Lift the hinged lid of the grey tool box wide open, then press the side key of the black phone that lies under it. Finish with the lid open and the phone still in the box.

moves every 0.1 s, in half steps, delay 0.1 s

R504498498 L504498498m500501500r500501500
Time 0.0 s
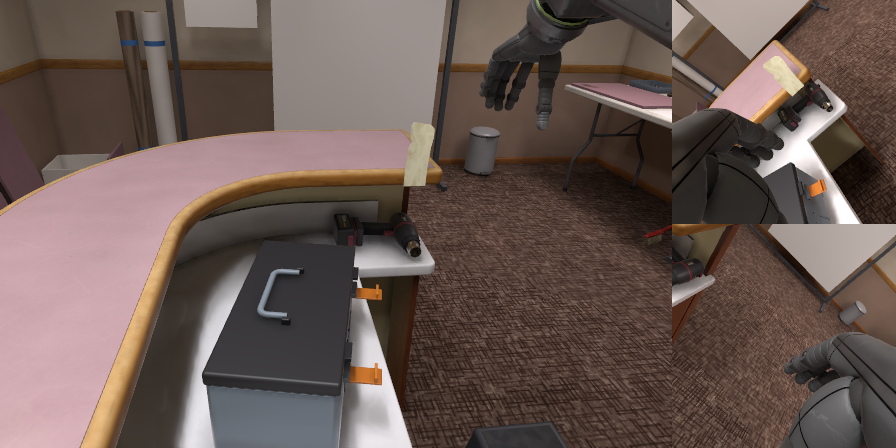C526 R663556457500600500486500599081t513490603i518589604m503590605r489590602l476588586e740496419 L562535405500600500514500401081t513510603i518411604m503410605r489410602l476412586e581514314

L496510497503496501500t500494501i500506501m500506500r500506500l500504502
L488530497507490501500t500489501i500511501m500512500r500512500l500509504
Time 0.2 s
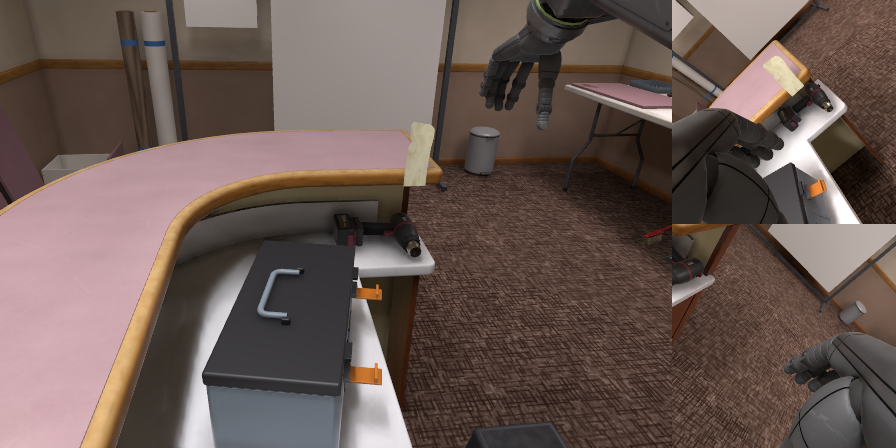C526 R663556458500600500486500599081t513490603i518589604m503590605r489590602l476588586e740496419 L562535406500600500514500401081t513509604i518412605m503412605r490412602l476413586e581514314

L473558495514480502500t500489501i500513501m500512500r500512500
L461582492520472506500t500488500i500511500m500512500r500512500
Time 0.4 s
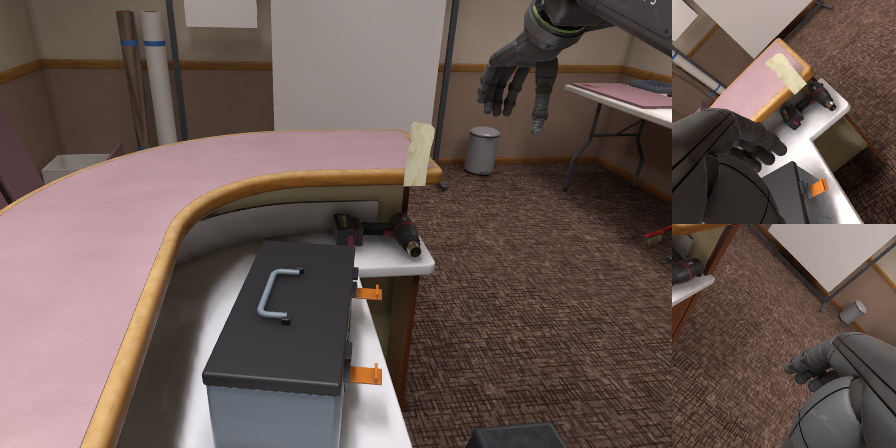C526 R663556458500600500486500599081t513490603i518589604m503590605r489590602l476588586e740496419 L560539406500600503518503402067t513501605i518422606m503421605r490421602l476420589e581515312

L452600492523466507500t500493500i500503500m500501500r500505500l500505502e510540455
L447610492527462509500t501476499i500511500m500505500r500504500l501506502e512532461
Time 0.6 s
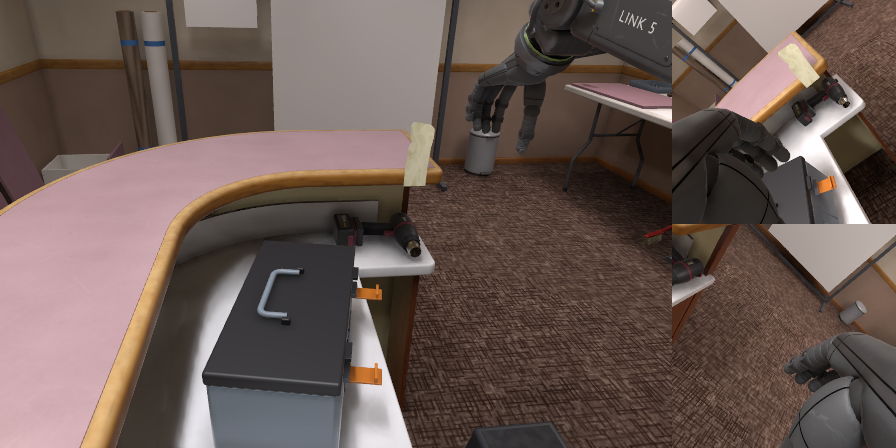C526 R663556457500600500486500599081t513490603i518589604m503590605r489590602l476588586e740496419 L556547405498600509527509404056t513495605i518426606m503426605r490426602l476422590e582518308

L448614494527460509500t500498500i500502500m500503500e509532467
L446616494526460512500t501485498i500508499m500507499e507522477
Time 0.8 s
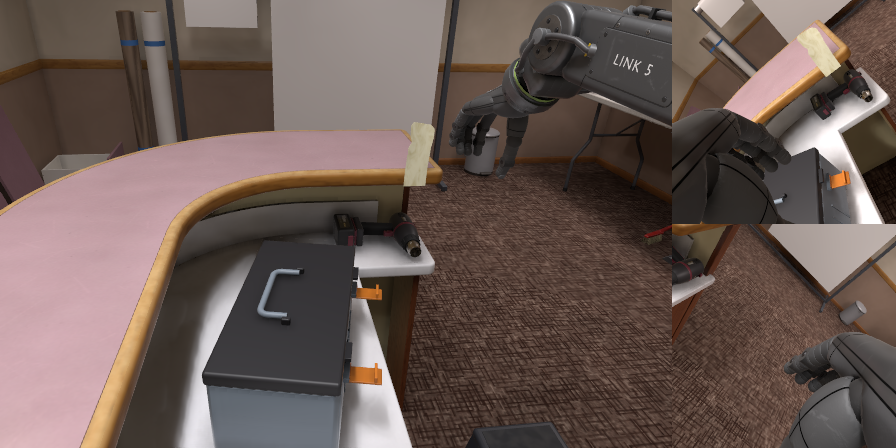C526 R663556457500600500486500599081t513490603i518589604m503590605r489590602l476588586e740496419 L551556405494599516537517409042t513484605i518431606m503427605r490427602l477426591e583521305

L448618494527460514500t499509500i500497500m500501500e498522487
L448620494525462515500i500497500e482548491
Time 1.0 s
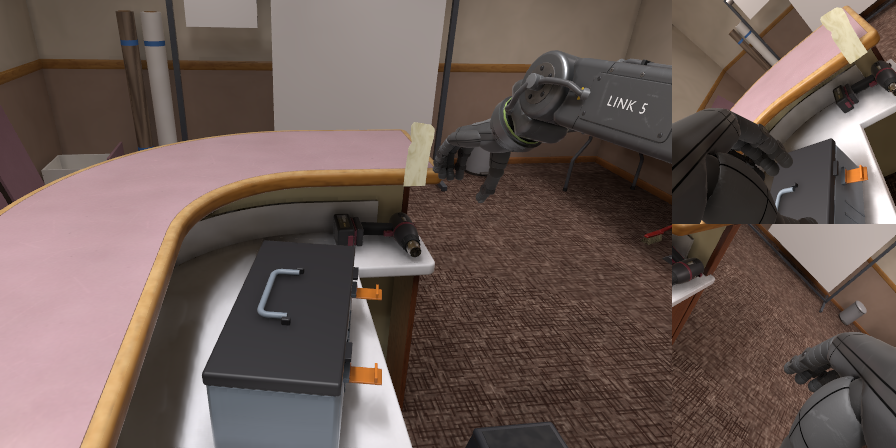C526 R663556458500600500486500599081t513490603i518589604m503590605r489590602l476588586e740496419 L546565405488597521547524415039t513483604i518433605m503430605r490428602l477426592e583523304

L450620493526462517500e469588490
L451618495524462517500e461618492
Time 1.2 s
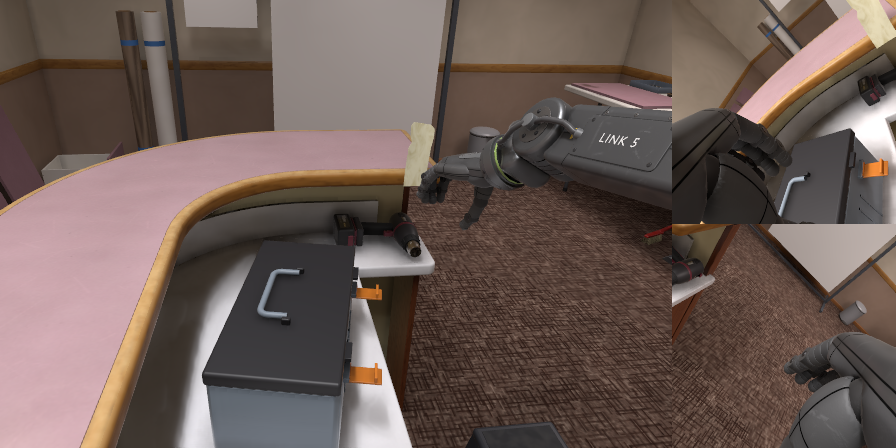C526 R663556458500600500486500599081t513490603i518589604m503590605r489590602l476588586e740496419 L542575404482595526554532422050t512492605i518429606m503428605r490428602l477427592e581528303

L448618498523460520500e460634499
L446616499521460521500
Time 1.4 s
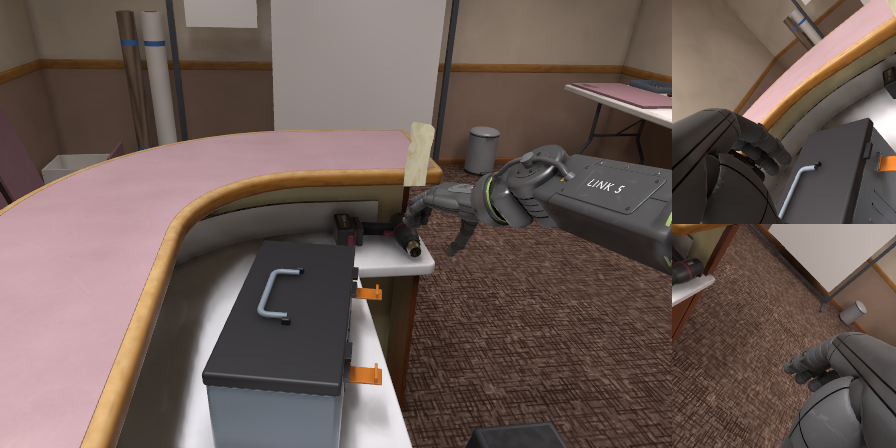C526 R663556457500600500486500599081t513490603i518589604m503590605r489590602l476588586e740496419 L537585404475592530560539430052t512493605i518429605m503428605r490428602l477427592e578538302

L447616501520460524500
R504500498 L447616501520460524500
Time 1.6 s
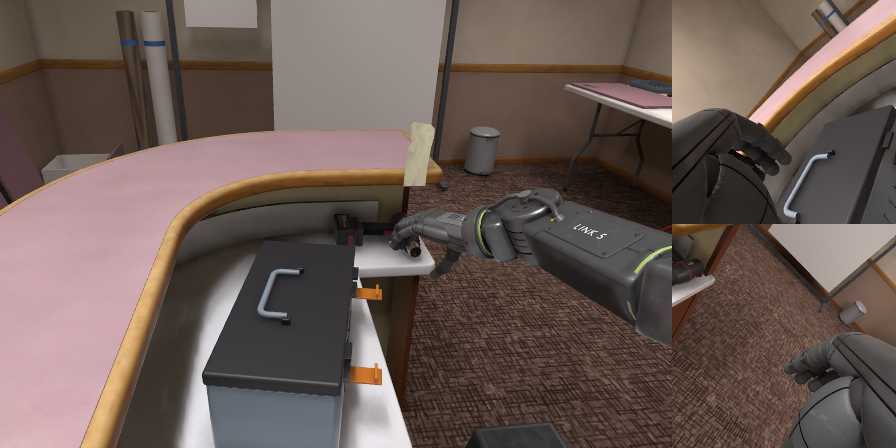C526 R663556457500600500486500599081t513490603i518589604m503590605r489590602l476588586e740496419 L532594404467589532565546439052t512493605i518428605m503428605r490428602l477427592e576548303

L449618500518460525500
L449618500517458525500
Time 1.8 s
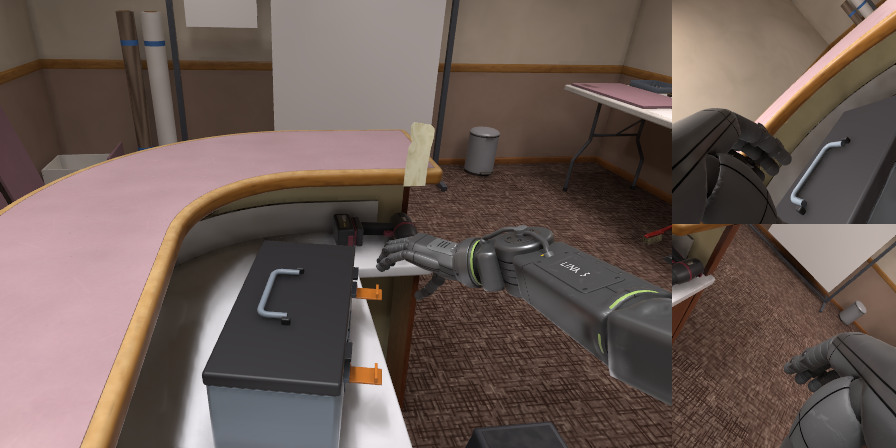C526 R663556457500600500486500599081t513490603i518589604m503590605r489590602l476588586e740496419 L528604404458585532568553449052t512493605i518428605m503428605r490428602l477427592e573557306

L449616500515460526500e455556583
L449612500512460525500e440514615
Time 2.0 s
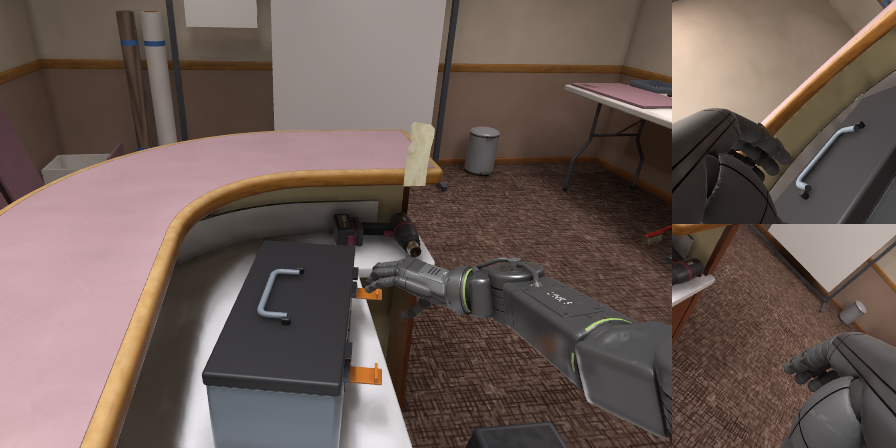C526 R663556457500600500486500599081t513490603i518589604m503590605r489590602l476588586e740496419 L523613404449581530570559460052t512493605i518428605m503428605r490428602l477427592e570563312

L453600500511466523500e437490634
L460582499509472523500e442472647
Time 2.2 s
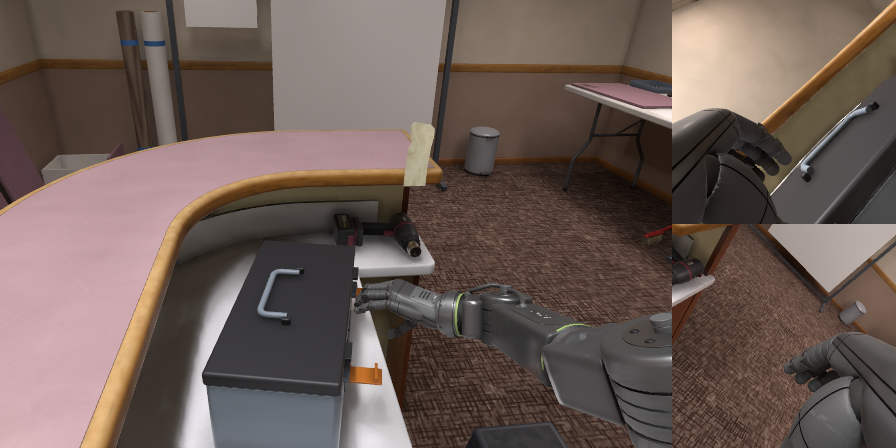C526 R663556457500600500486500599081t513490603i518589604m503590605r489590602l476588586e740496419 L519622404441576527570565469052t512493605i518428605m503428605r490428602l477427592e565563321

L472554498506480517500
L486528498
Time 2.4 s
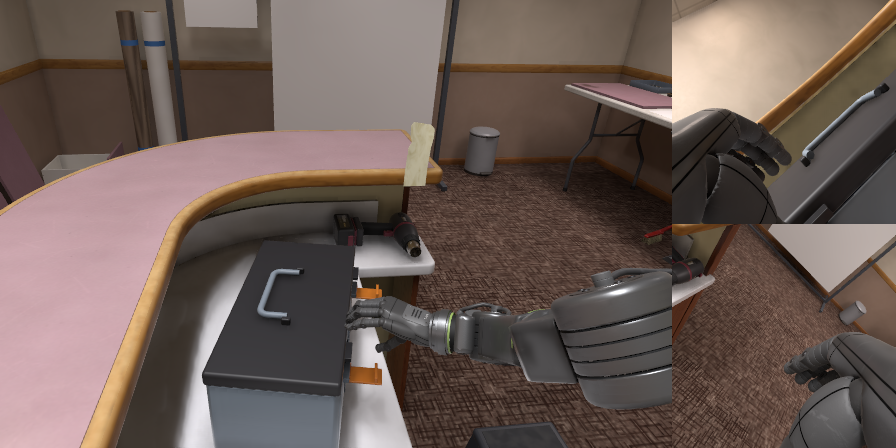C526 R663556458500600500486500599081t513490603i518589604m503590605r489590602l476588586e740496419 L516628404435572525567569474052t512493605i518428605m503428605r490428602l477427592e561561332

hold
hold
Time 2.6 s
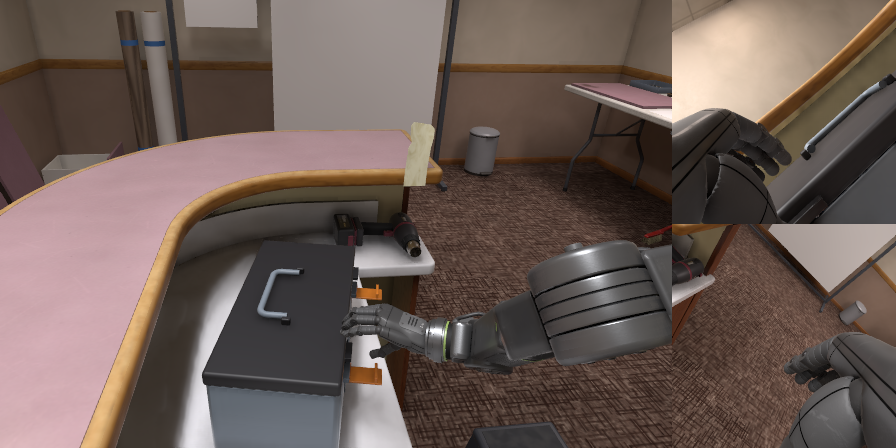C526 R663556458500600500486500599081t513490603i518589604m503590605r489590602l476588586e740496419 L515629404434571524567571476052t512493605i518428605m503428605r490428602l477427592e560560336

hold
hold
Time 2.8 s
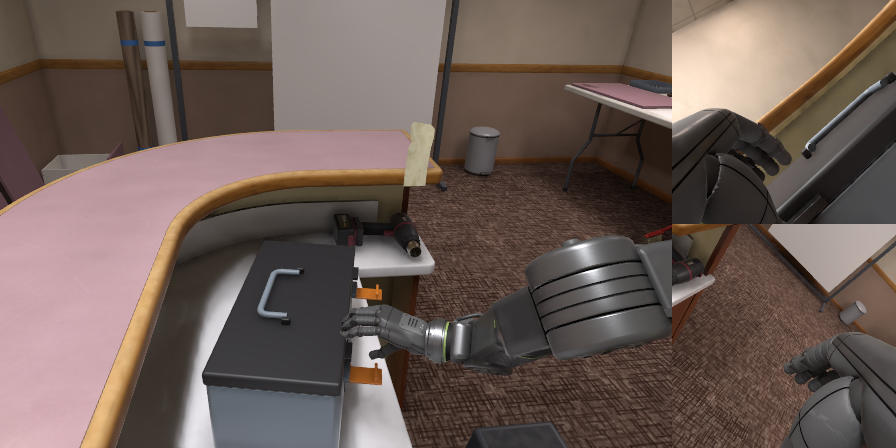C526 R663556457500600500486500599081t513490603i518589604m503590605r489590602l476588586e740496419 L515629404433571524567571476052t512493605i518428605m503428605r490428602l477427592e560559337

hold
hold
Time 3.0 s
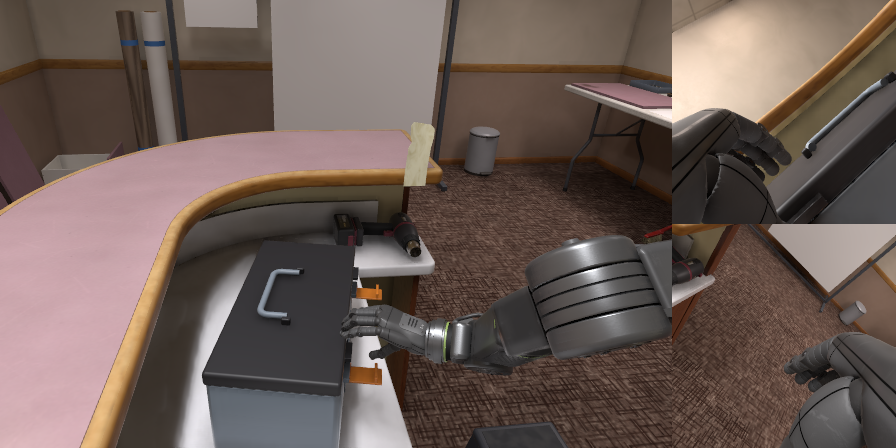C526 R663556457500600500486500599081t513490603i518589604m503590605r489590602l476588586e740496419 L515629404434571523567570476052t512493605i518428605m503428605r490428602l477427592e560559337

L504496498
hold
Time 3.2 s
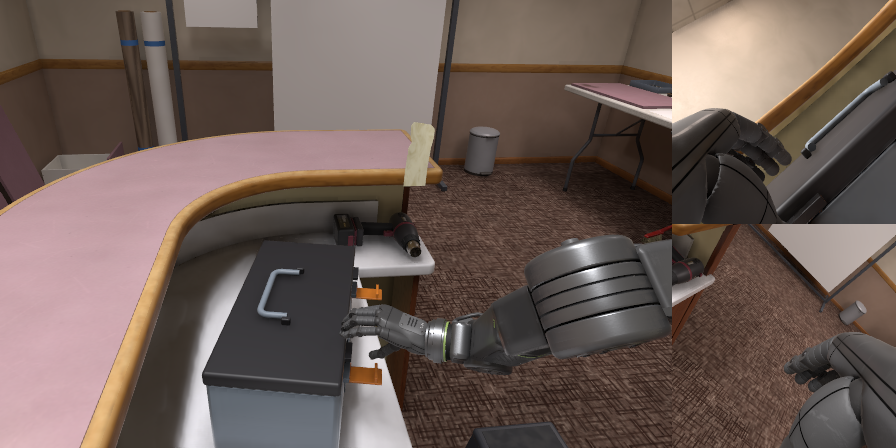C526 R663556458500600500486500599081t513490603i518589604m503590605r489590602l476588586e740496419 L515629404434571523567570476052t512493605i518428605m503428605r490428602l477427592e560559337

hold
L503496496
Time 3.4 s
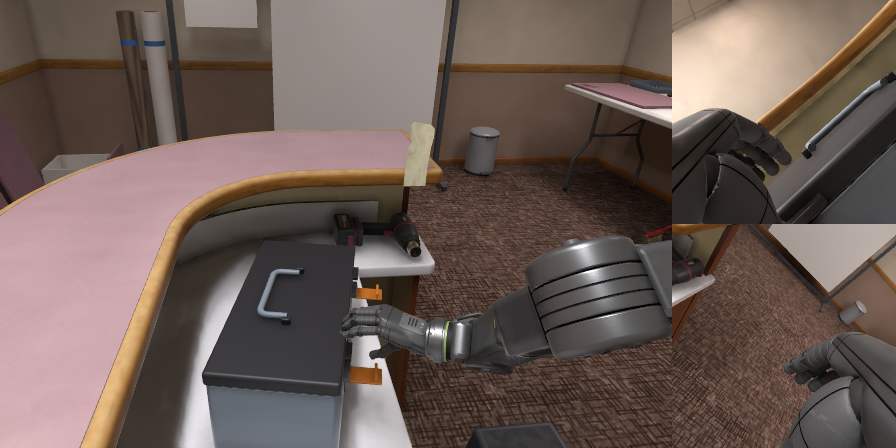C526 R663556457500600500486500599081t513490603i518589604m503590605r489590602l476588586e740496419 L515629404434571523567570476052t512493605i518428605m503428605r490428602l477427592e560559337

hold
hold
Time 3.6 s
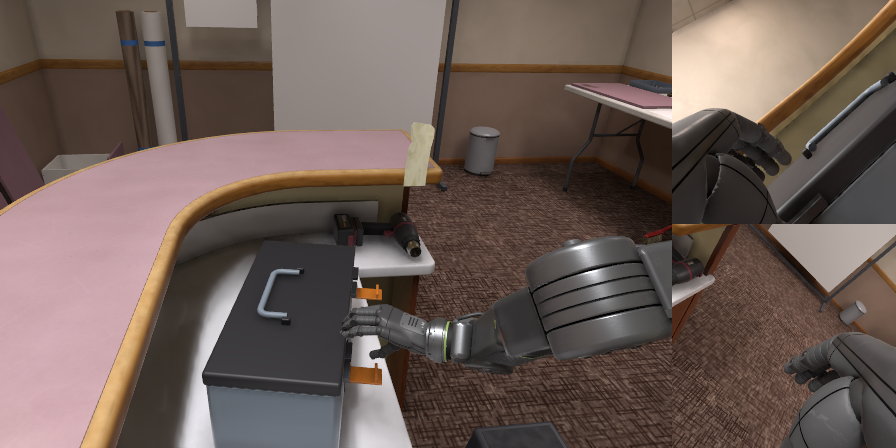C526 R663556457500600500486500599081t513490603i518589604m503590605r489590602l476588586e740496419 L515629404434571523567570476052t512493605i518428605m503428605r490428602l477427592e560559336

hold
L487508502
L475520503
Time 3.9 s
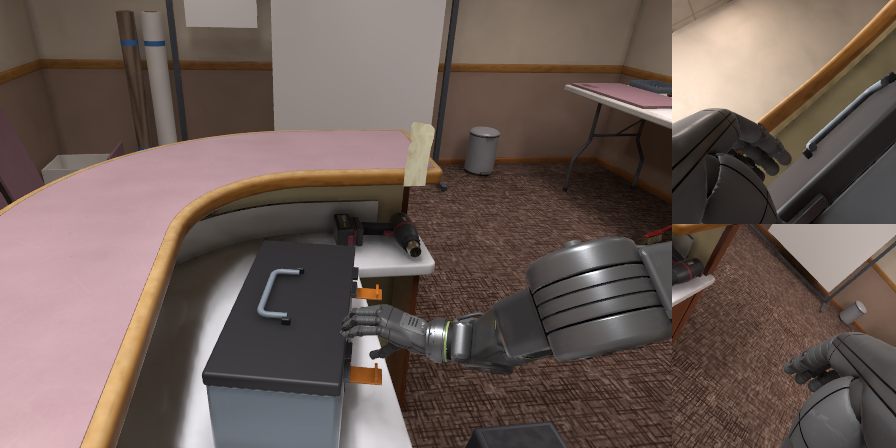C526 R663556457500600500486500599081t513490603i518589604m503590605r489590602l476588586e740496419 L515629404434571523567570476052t512493605i518428605m503428605r490428602l477427592e560559337

L462526505
L458524505
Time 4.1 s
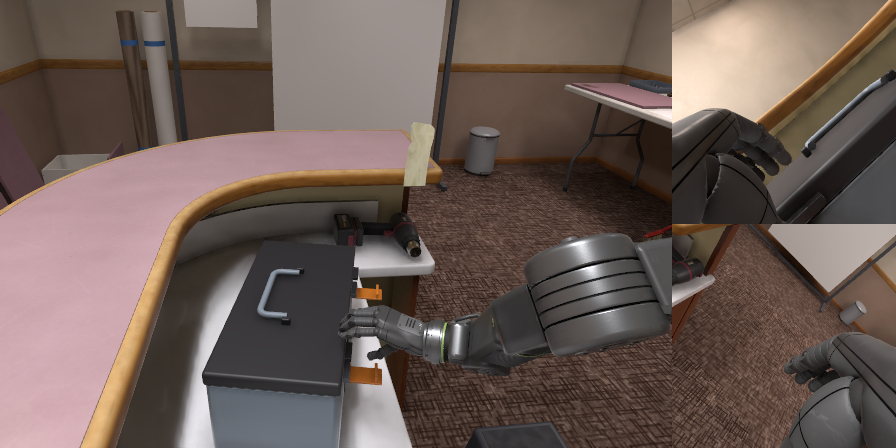C526 R663556457500600500486500599081t513490603i518589604m503590605r489590602l476588586e740496419 L513631404433571523567571476052t512493605i518428605m503428605r490428602l477427592e559559341

L460516504
L465506501
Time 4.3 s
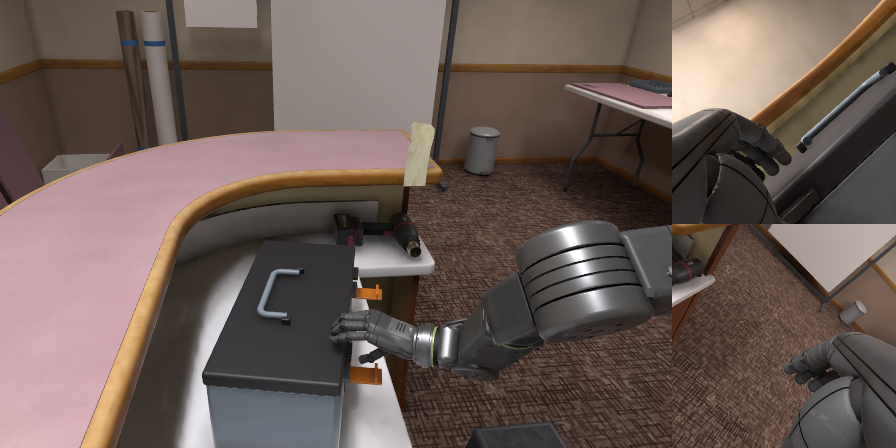C526 R663556458500600500486500599081t513490603i518589604m503590605r489590602l476588586e740496419 L509633404434571523567571476052t512493605i518428605m503428605r490428602l477427592e559559344

L478492500
L488478499
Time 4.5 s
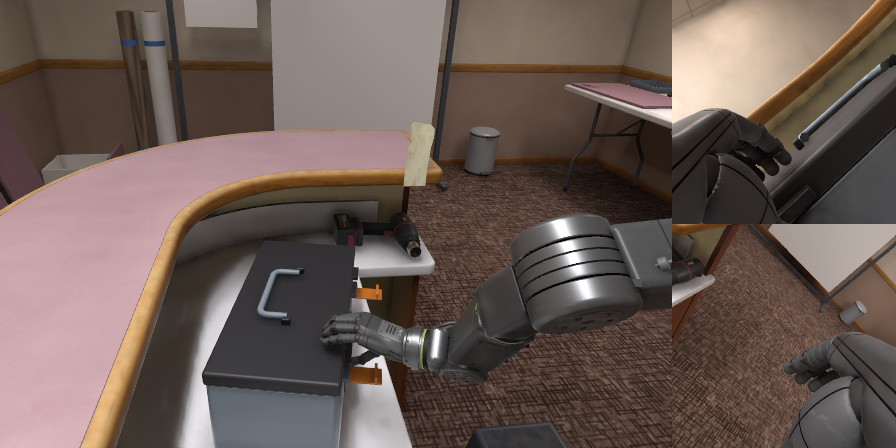C526 R663556458500600500486500599081t513490603i518589604m503590605r489590602l476588586e740496419 L506634405434571523567570476052t512493605i518428605m503428605r490428602l477427592e558559345

L497464499e501494469
L499450498e503490459
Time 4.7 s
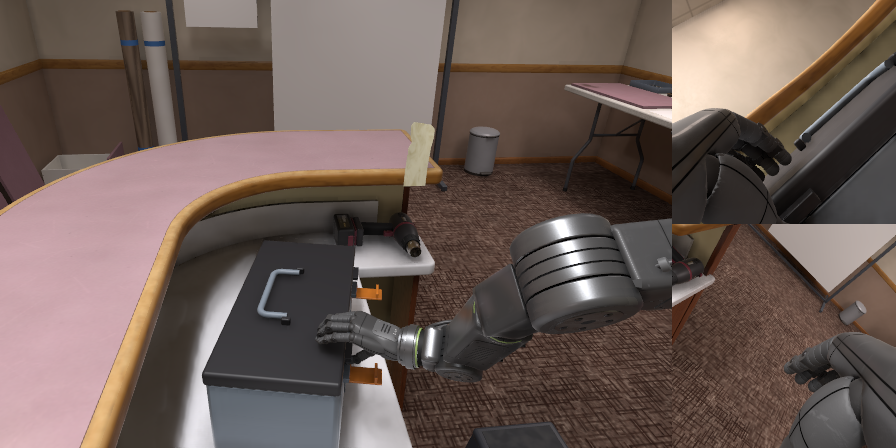C526 R663556457500600500486500599081t513490603i518589604m503590605r489590602l476588586e740496419 L505632405434571523567570476052t512493605i518428605m503428605r490428602l477427592e559559343

L496436500500500500500e504482452
L491420500499500498500e506478444
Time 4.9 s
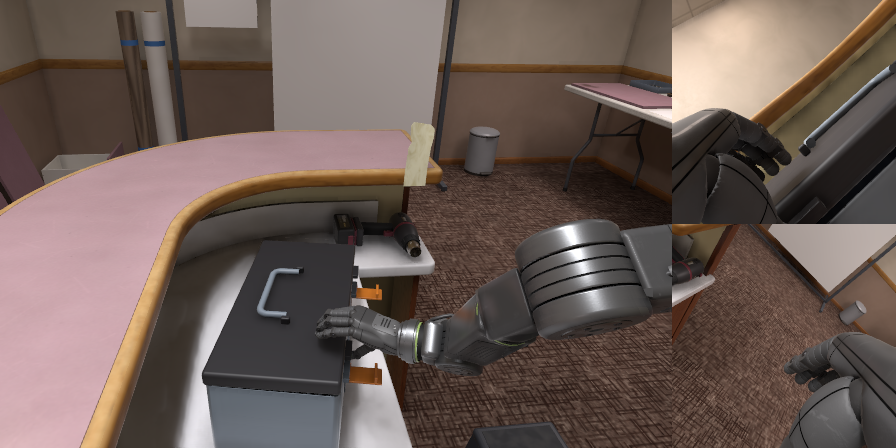C526 R663556457500600500486500599081t513490603i518589604m503590605r489590602l476588586e740496419 L505629405434571523567570476054t512495605i518428605m503428605r490428602l477427592e559557339

L480402501t501498500
L470386501499500498500t501497500
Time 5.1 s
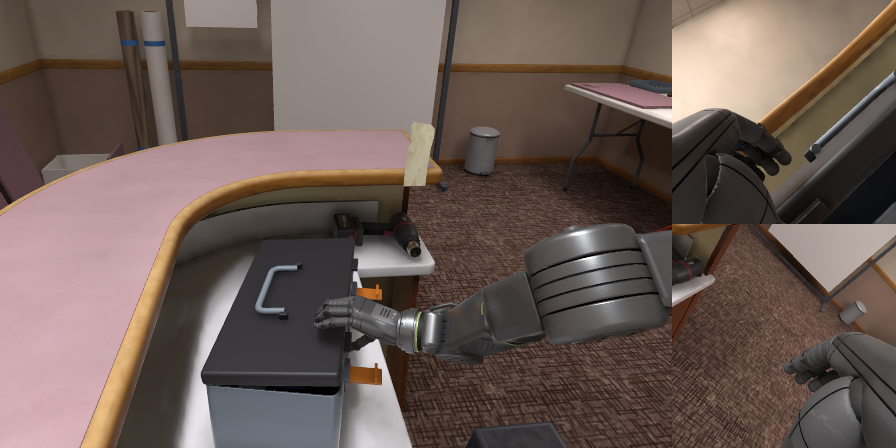C526 R663556457500600500486500599081t513490603i518589604m503590605r489590602l476588586e740496419 L504623405434572523568570476054t512495605i518428605m503428605r490428602l477427592e560556334

L454378502501500497500
L442376503501500497500t500496500
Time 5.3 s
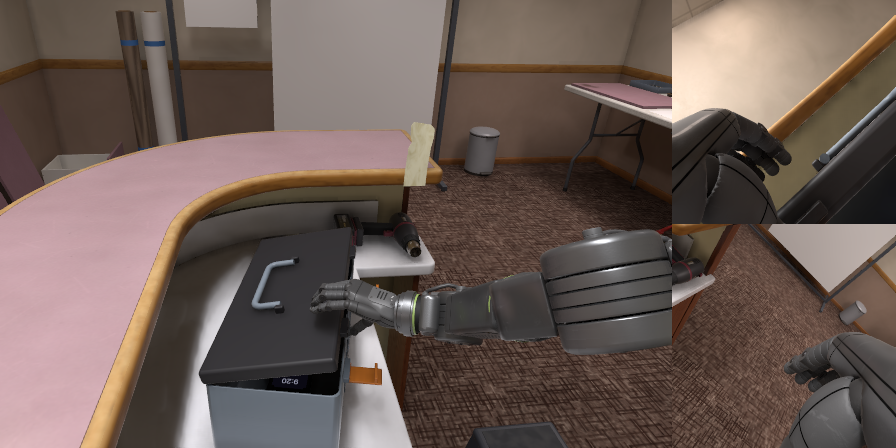C526 R663556457500600500486500599081t513490603i518589604m503590605r489590602l476588586e740496419 L502614405435572522568569476055t513496605i518428605m503428605r490428602l477427592e561554329

L427382504501500497500t500495500
L416388505499500498500t500494500
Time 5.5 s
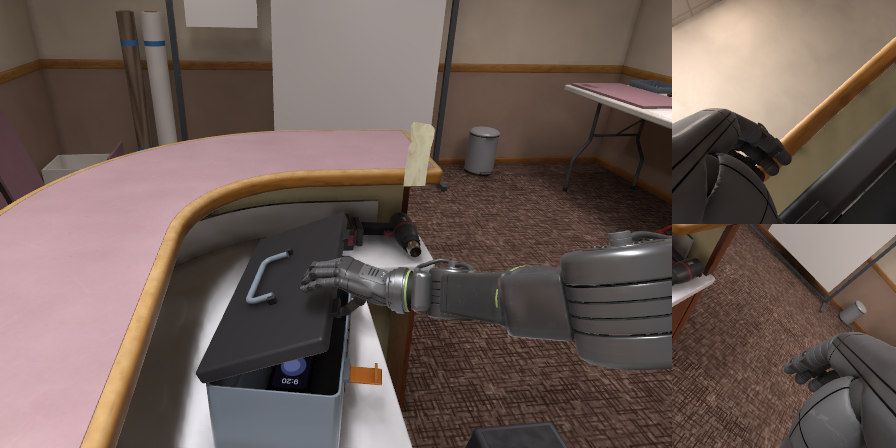C526 R663556457500600500486500599081t513490603i518589604m503590605r489590602l476588586e740496419 L497605406436573522569568476055t513496604i518428605m503428605r490428602l477427592e562553326

L403400506499500498500
L394408506499500498500t499495500
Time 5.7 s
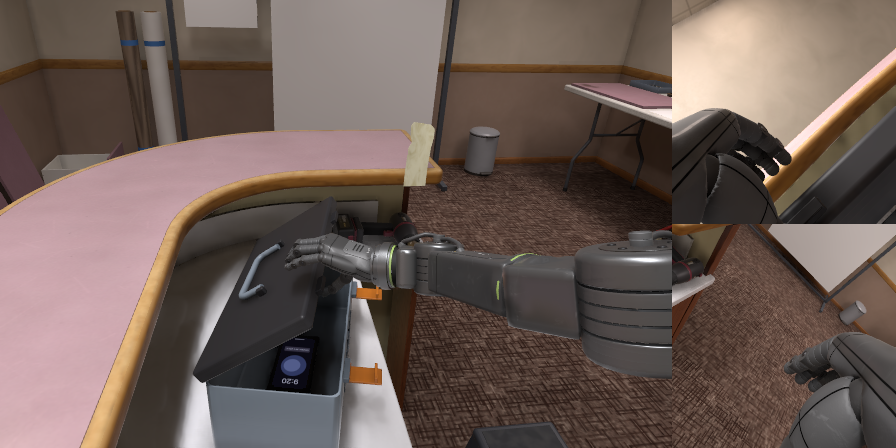C526 R663556457500600500486500599081t513490603i518589604m503590605r489590602l476588586e740496419 L490596406436574522570567476053t513494604i518428605m503428605r490428602l477427592e562552326

L389422509t499496500
L389432509501500497500
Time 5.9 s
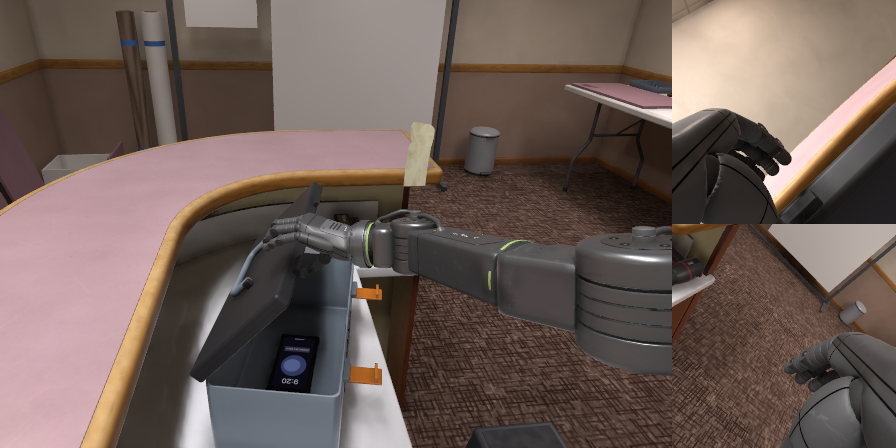C526 R663556457500600500486500599081t513490603i518589604m503590605r489590602l476588586e740496419 L481589407437575521571566475051t513492604i518428605m503428605r490428602l477427592e562552329

L394448506
L403460506
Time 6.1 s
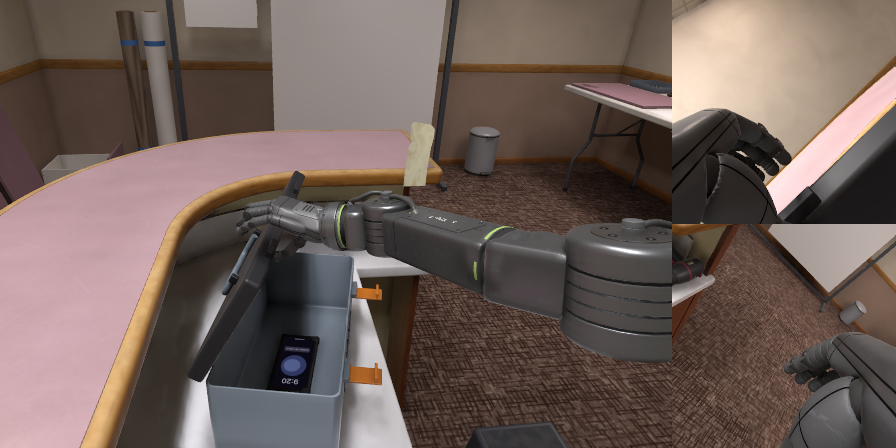C526 R663556457500600500486500599081t513490603i518589604m503590605r489590602l476588586e740496419 L472584407438576521571566475050t513491604i518428605m503428605r490428602l477427592e560552334

L414474505500500500500t499499500
L425484505
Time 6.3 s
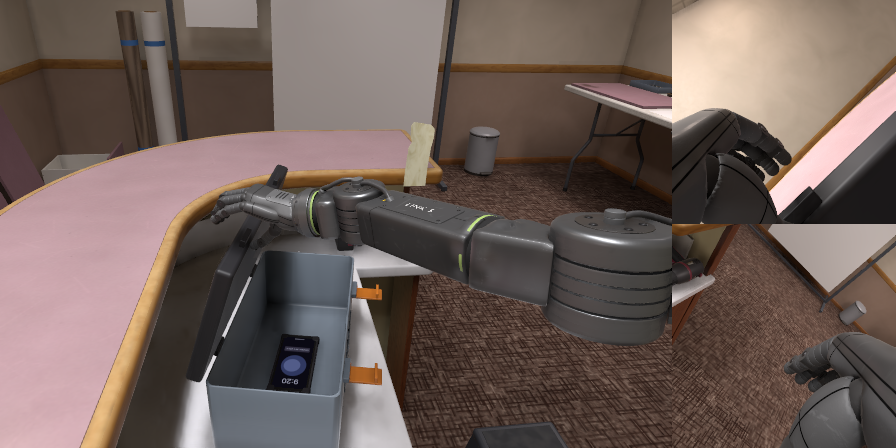C526 R663556457500600500486500599081t513490603i518589604m503590605r489590602l476588586e740496419 L464581408439576522572565475049t513490604i518428605m503428605r490428602l477427592e559552340

L436490504499500498500t500502500
L444494504
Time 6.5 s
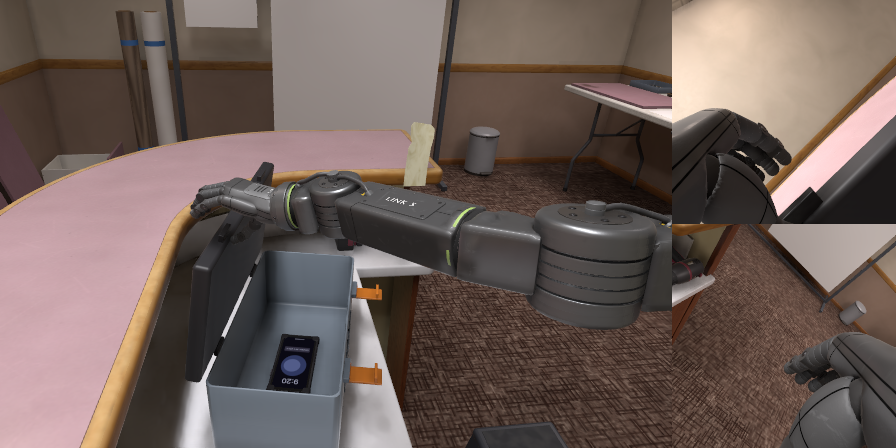C526 R663556457500600500486500599081t513490603i518589604m503590605r489590602l476588586e740496419 L458580408439576522572565475049t512490604i518428605m503428605r490428602l477427592e558553346

L461496503
L480496501t500502500
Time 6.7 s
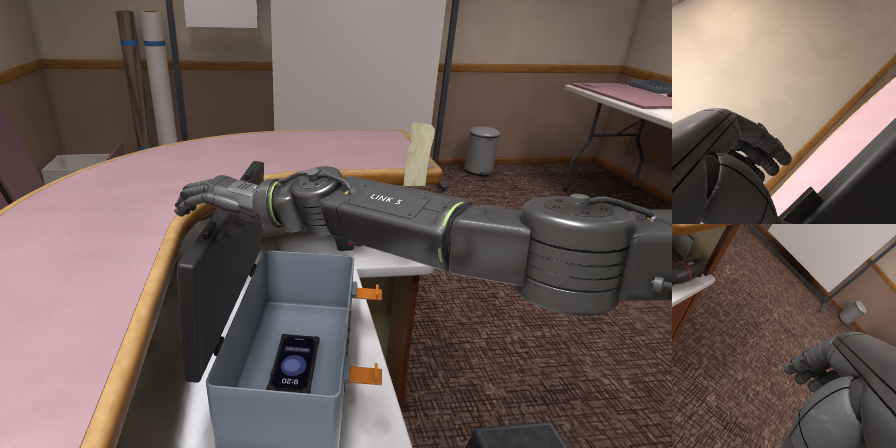C526 R663556457500600500486500599081t513490603i518589604m503590605r489590602l476588586e740496419 L453580409440577522572564475051t512492604i518428605m503428605r490428602l477427592e558554352

L513492498
L539484495
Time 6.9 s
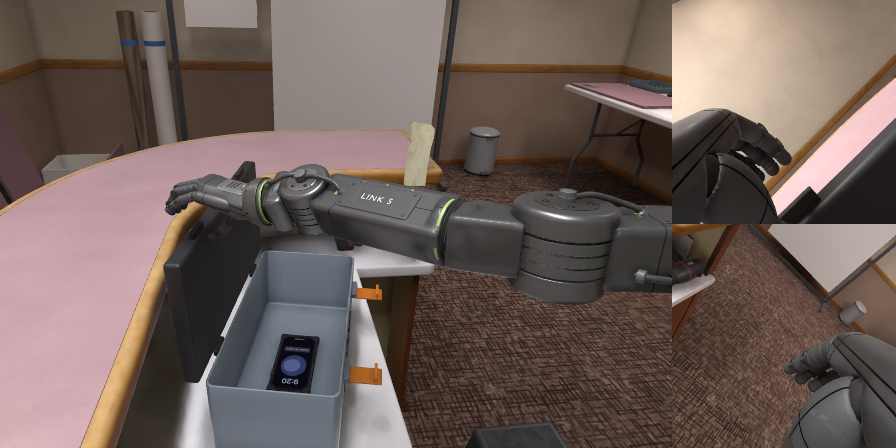C526 R663556458500600500486500599081t513490603i518589604m503590605r489590602l476588586e740496419 L451580409440577522572564475051t512492604i518428605m503428605r490428602l477427592e558555353

L571478491497500493500
L591476490492502484500
